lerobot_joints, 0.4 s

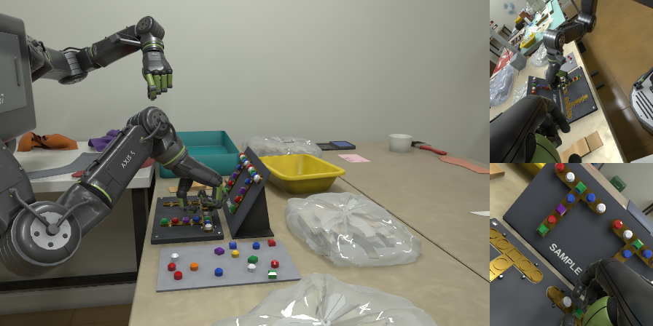R joints 32 12 -50 109 8 -92 44, 458 -12 786, 0 0 -100, 99 16 0, 11, tips 17 28 106, 17 65 108, 6 43 72, -10 41 64, -22 39 58. L joints 32 82 -12 111 121 -89 -51, 342 338 997, 0 0 -100, -17 99 0, 17, tips 17 -25 106, 17 -70 108, 6 -44 74, -10 -40 66, -21 -39 59. Torso joints 360. Base. Camera 420 -847 1098, 15 96 -23, 99 -15 0
{"right_j1.pos": 31.8, "right_j2.pos": 12.5, "right_j3.pos": -49.6, "right_j4.pos": 109.4, "right_j5.pos": 7.9, "right_j6.pos": -92.3, "right_j7.pos": 43.9, "right_grip.pos": 11, "right_thumb_x.pos": 17.2, "right_thumb_y.pos": 28.4, "right_thumb_z.pos": 106.2, "right_index_x.pos": 17.4, "right_index_y.pos": 65.4, "right_index_z.pos": 107.7, "right_middle_x.pos": 6.0, "right_middle_y.pos": 43.0, "right_middle_z.pos": 72.4, "right_ring_x.pos": -9.9, "right_ring_y.pos": 41.0, "right_ring_z.pos": 63.8, "right_little_x.pos": -21.8, "right_little_y.pos": 39.4, "right_little_z.pos": 58.4, "left_j1.pos": 31.8, "left_j2.pos": 82.4, "left_j3.pos": -12.0, "left_j4.pos": 110.9, "left_j5.pos": 120.8, "left_j6.pos": -88.9, "left_j7.pos": -51.1, "left_grip.pos": 18, "left_thumb_x.pos": 17.0, "left_thumb_y.pos": -24.6, "left_thumb_z.pos": 106.4, "left_index_x.pos": 17.1, "left_index_y.pos": -69.9, "left_index_z.pos": 107.9, "left_middle_x.pos": 6.4, "left_middle_y.pos": -43.5, "left_middle_z.pos": 73.8, "left_ring_x.pos": -9.9, "left_ring_y.pos": -40.1, "left_ring_z.pos": 65.9, "left_little_x.pos": -21.2, "left_little_y.pos": -38.9, "left_little_z.pos": 59.3, "t1.pos": 360.3, "forward.pos": 0.0, "left.pos": 0.0, "turn_left.pos": 0.0}

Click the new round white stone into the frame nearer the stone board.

{"right_j1.pos": 29.8, "right_j2.pos": 13.4, "right_j3.pos": -50.3, "right_j4.pos": 109.3, "right_j5.pos": 6.7, "right_j6.pos": -90.1, "right_j7.pos": 44.5, "right_grip.pos": 12, "right_thumb_x.pos": 17.2, "right_thumb_y.pos": 27.9, "right_thumb_z.pos": 106.5, "right_index_x.pos": 17.4, "right_index_y.pos": 65.4, "right_index_z.pos": 107.6, "right_middle_x.pos": 6.0, "right_middle_y.pos": 44.0, "right_middle_z.pos": 74.2, "right_ring_x.pos": -9.9, "right_ring_y.pos": 39.9, "right_ring_z.pos": 65.8, "right_little_x.pos": -21.2, "right_little_y.pos": 39.1, "right_little_z.pos": 59.4, "left_j1.pos": 31.7, "left_j2.pos": 82.3, "left_j3.pos": -12.0, "left_j4.pos": 110.8, "left_j5.pos": 120.8, "left_j6.pos": -88.9, "left_j7.pos": -51.2, "left_grip.pos": 18, "left_thumb_x.pos": 17.0, "left_thumb_y.pos": -24.5, "left_thumb_z.pos": 106.4, "left_index_x.pos": 17.1, "left_index_y.pos": -70.1, "left_index_z.pos": 107.9, "left_middle_x.pos": 6.4, "left_middle_y.pos": -43.3, "left_middle_z.pos": 73.7, "left_ring_x.pos": -9.9, "left_ring_y.pos": -40.1, "left_ring_z.pos": 66.1, "left_little_x.pos": -21.1, "left_little_y.pos": -39.4, "left_little_z.pos": 58.6, "t1.pos": 360.7, "forward.pos": 0.1, "left.pos": 0.0, "turn_left.pos": 0.0}
